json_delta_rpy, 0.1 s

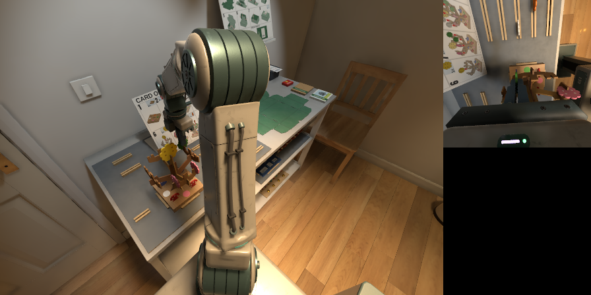R 464 -170 200, 0 0 -100, -100 -1 0, 3. Base. Camera -18 93 684, 51 -50 -70, -70 -72 0

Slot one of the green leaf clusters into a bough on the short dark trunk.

{"arm": {"position": {"x": 0.0, "y": 0.0, "z": -2.1}, "grip": 0.00}}
